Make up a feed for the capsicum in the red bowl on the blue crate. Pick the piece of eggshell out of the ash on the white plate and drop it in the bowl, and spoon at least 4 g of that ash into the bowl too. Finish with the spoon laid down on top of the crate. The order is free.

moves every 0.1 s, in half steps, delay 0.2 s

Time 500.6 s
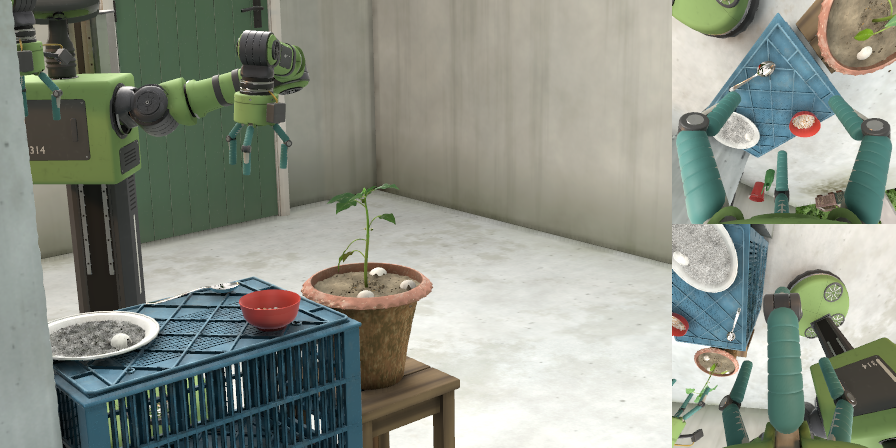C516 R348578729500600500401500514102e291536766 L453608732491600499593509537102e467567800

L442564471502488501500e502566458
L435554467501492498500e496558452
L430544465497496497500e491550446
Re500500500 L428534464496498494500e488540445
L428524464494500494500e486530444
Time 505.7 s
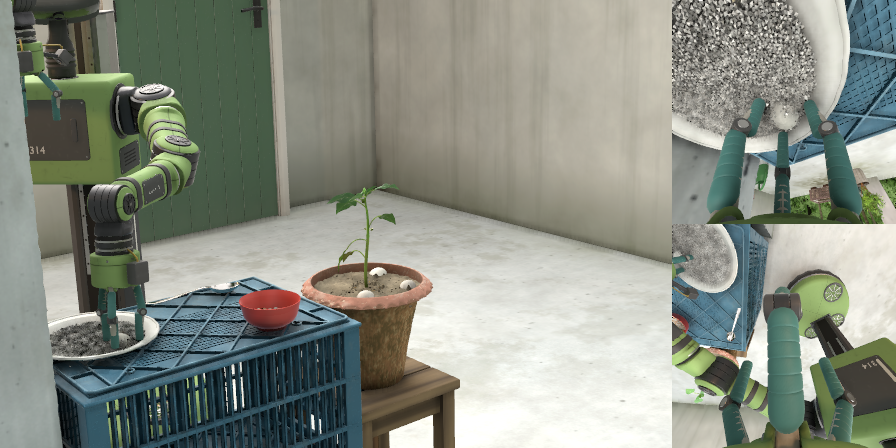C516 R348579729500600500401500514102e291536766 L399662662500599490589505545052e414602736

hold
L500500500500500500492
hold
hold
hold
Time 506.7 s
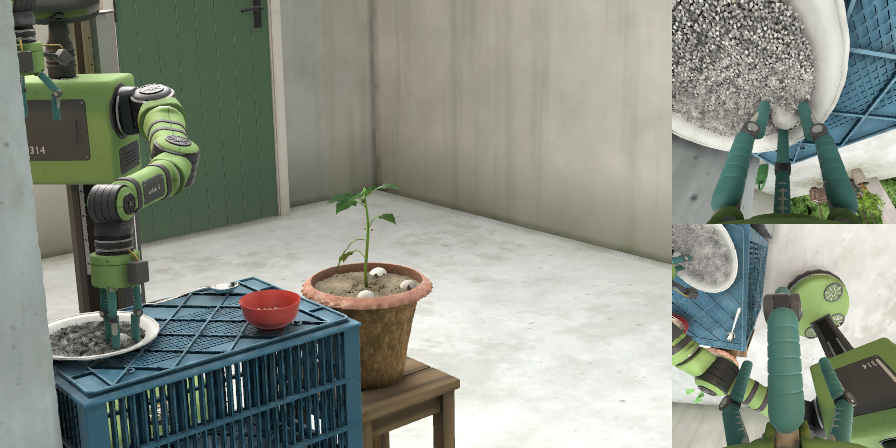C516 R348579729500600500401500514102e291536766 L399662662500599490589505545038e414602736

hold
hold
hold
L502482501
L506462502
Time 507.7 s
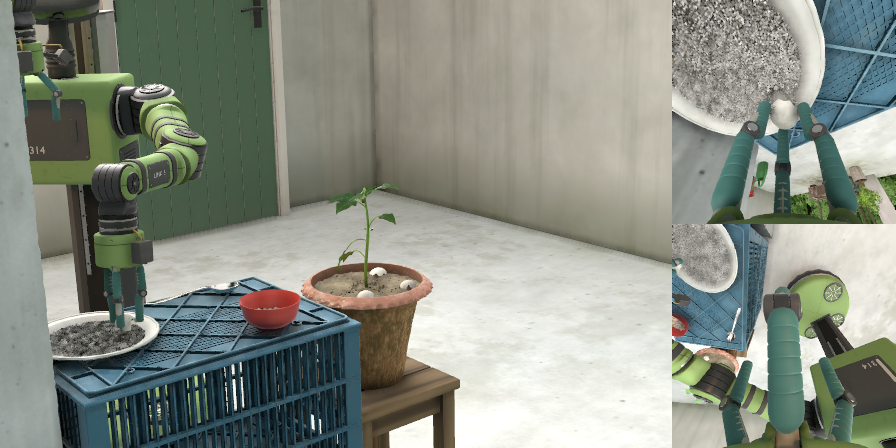C516 R348579729500600500401500514102e291536766 L402652663500599489589505545038e418599737

L605484539506490500500
L613496540506488500500
L616500543508488503500
L617500541506488502500
L618500544508488501500
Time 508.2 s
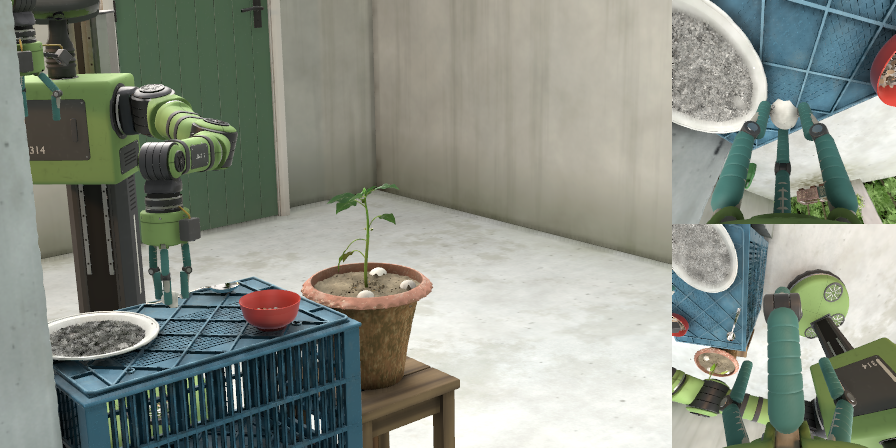C516 R348579729500600500401500514102e291536766 L423646671501600493586503551038e432595743

L618500544506488500500
L619500542506488500500
L617500541506488500500
L611500539506488500500
L577500529504490499500
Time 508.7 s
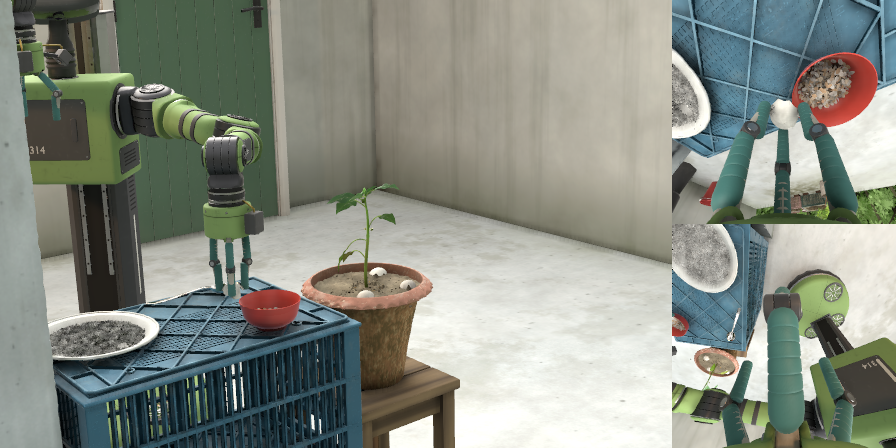C516 R348579729500600500401500514102e291536766 L448646680500600497581502559038e443595750

L541500516
L511500504
hold
hold
hold
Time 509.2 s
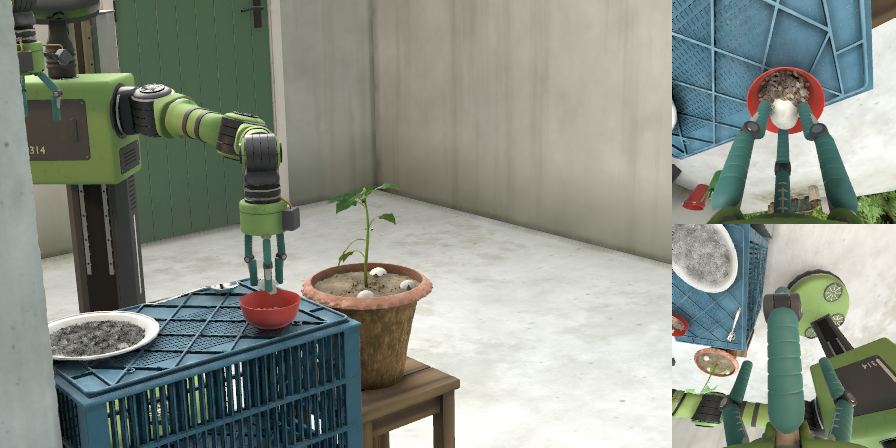C516 R348579729500600500401500514102e291536766 L461646684500600500578500563038e446594753

hold
hold
hold
hold
hold
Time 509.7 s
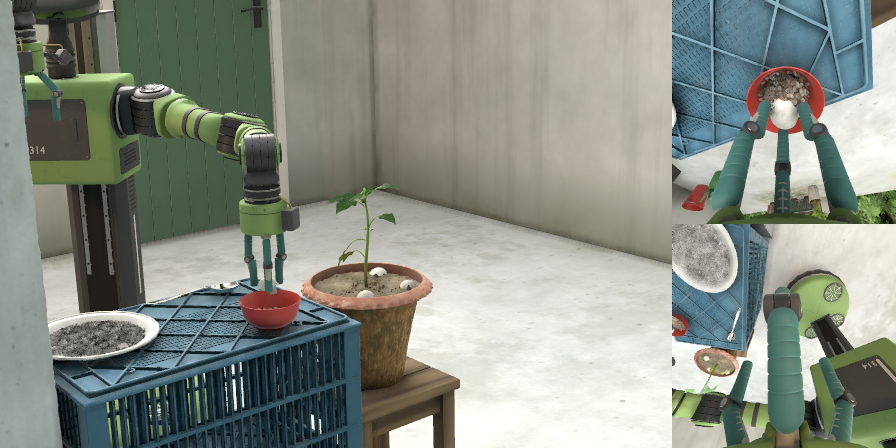C516 R348579729500600500401500514102e291536766 L461646684500600500578500563038e446594753

hold
hold
hold
hold
hold
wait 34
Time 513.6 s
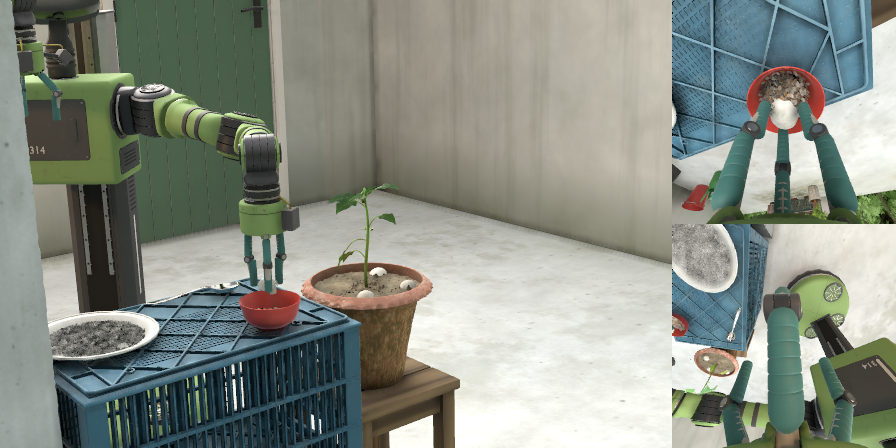C516 R348579729500600500401500514102e291536766 L461646684500600500578500563038e446594753

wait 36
L501516498
L503534497498500499500
L503548497
L505548498498500499504
L503534497
L503516499498500499509
hold
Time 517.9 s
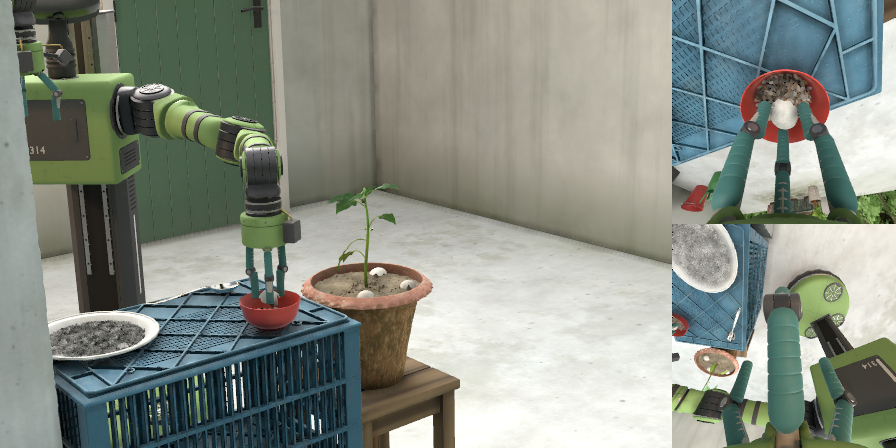C516 R348579729500600500401500514102e291536766 L461653684501600499578500563039e445596753

hold
L500500500
hold
hold
hold
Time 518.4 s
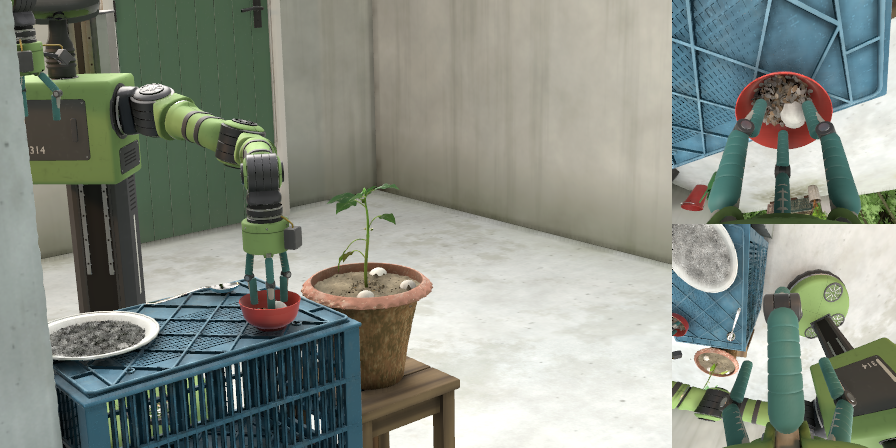C516 R348579729500600500401500514102e291536766 L462655684501600498578500563048e445597753

hold
hold
hold
hold
hold
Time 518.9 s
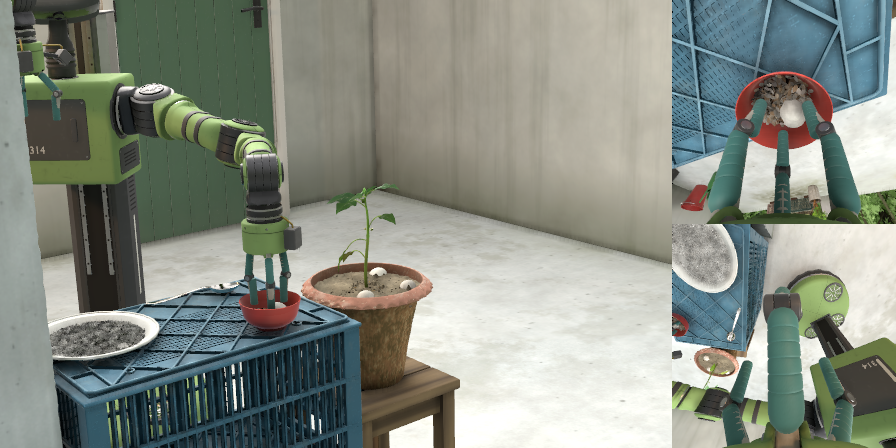C516 R348579729500600500401500514102e291536766 L462655684501600498578500563048e445597753

hold
hold
hold
hold
hold
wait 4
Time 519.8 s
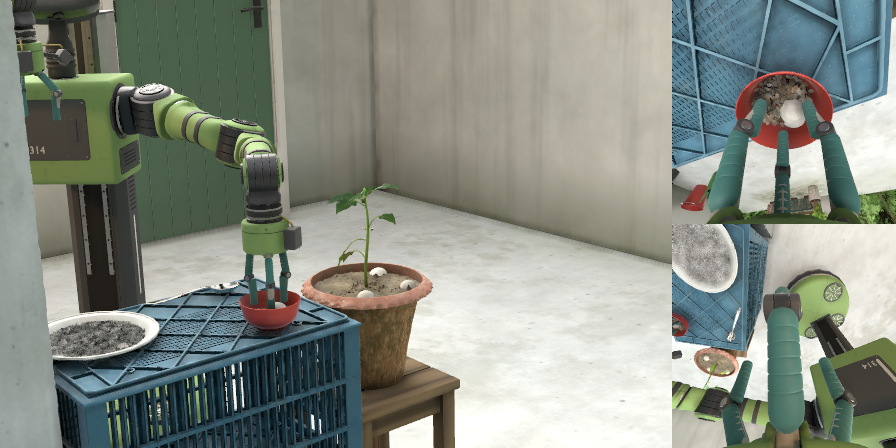C516 R348579729500600500401500514102e291536766 L462655684501600498578500563048e445597753

L497474501
L494452506e514476507
L475444523500496500500
L453458543502494501495
L429480564502490501500
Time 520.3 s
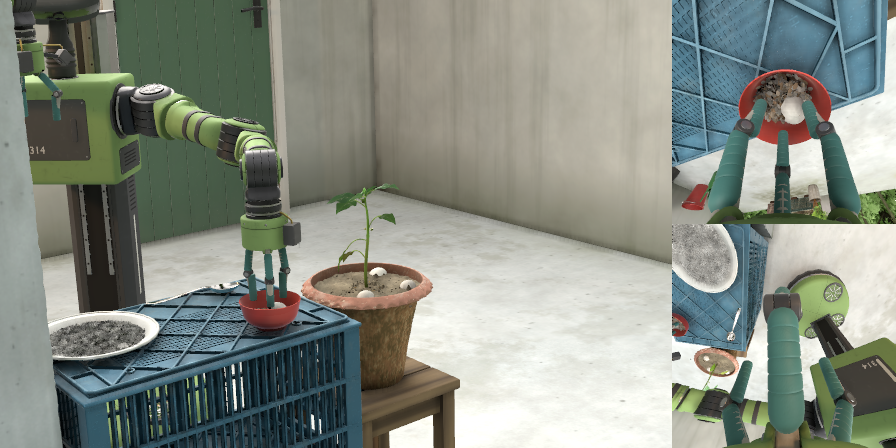C516 R348579729500600500401500514102e291536766 L461652684501600498578500563048e446596753

L413494580502488501494
L403502589502486501500
L400502592501486503500
L401504590503486503500
L401504588503486503495
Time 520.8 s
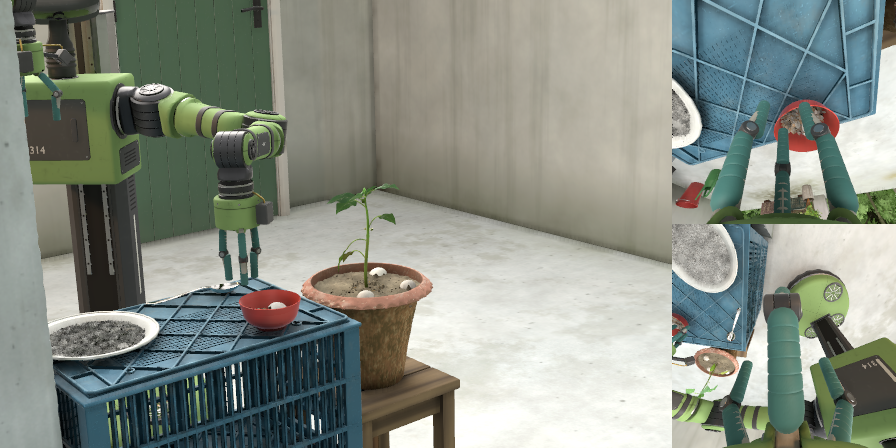C516 R348579729500600500401500514102e291536766 L447646697502600498573500568040e457594766

L402508586503486503500
L408512582503488503500
L420524571503490503500
L435536558501492503500
L448554545
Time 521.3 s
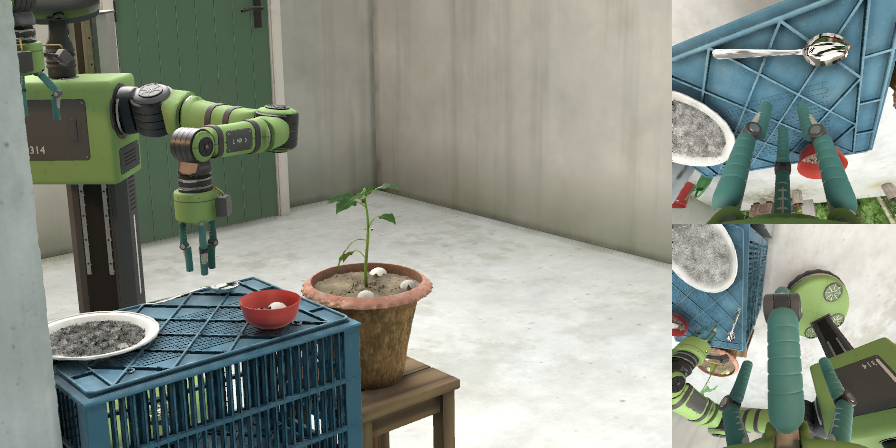C516 R348579729500600500401500514102e291536766 L426647715501600499566500575035e462594775

L461560533
L476546521
hold
hold
hold
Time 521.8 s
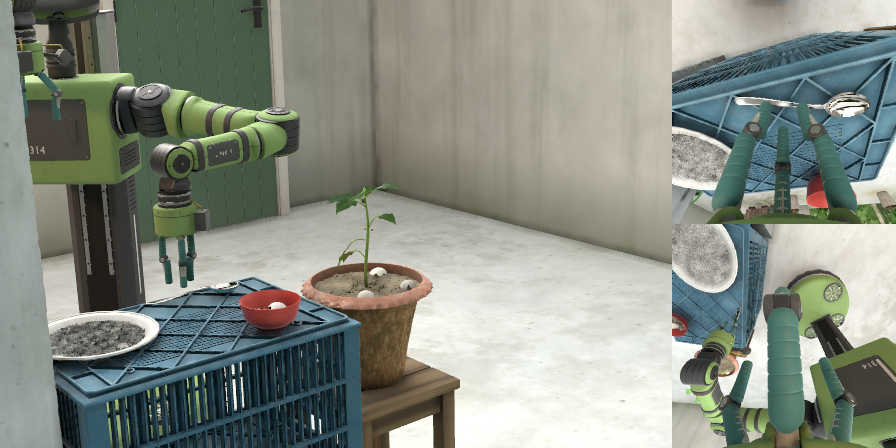C516 R348579729500600500401500514102e291536766 L415657725500600499563500578035e462596776

hold
L500502500
L501506503
L504510506
L504512506
L503512503
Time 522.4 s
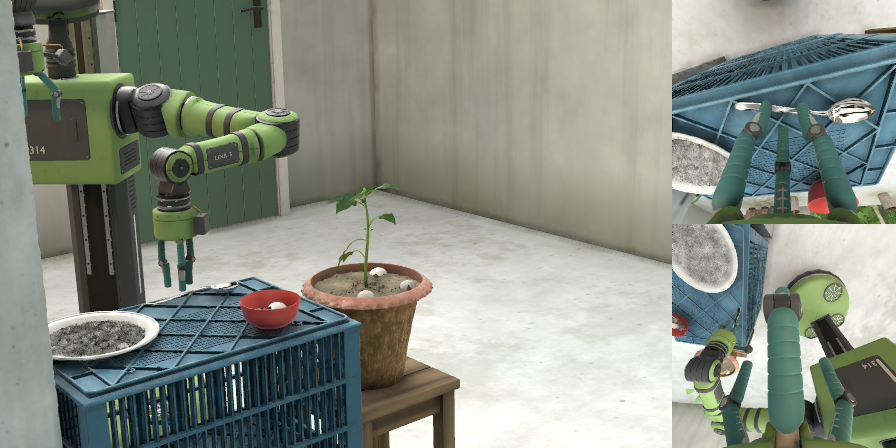C516 R348579729500600500401500514102e291536766 L415659726500600500563500578035e463596777

L502512501
L502512501
L500514500
L500514500
L500514500e498496495
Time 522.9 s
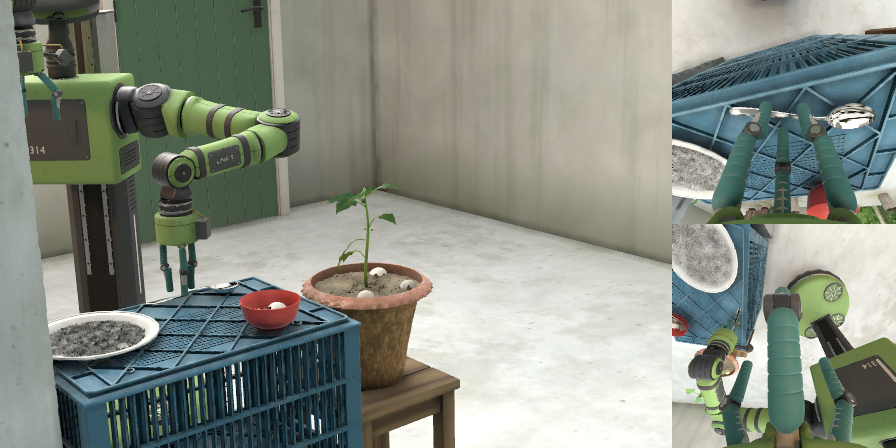C516 R348579729500600500401500514102e291536766 L416661726500600500563500578035e463596777

L500512500
L500512500
L500512500
L500512500
L500514500
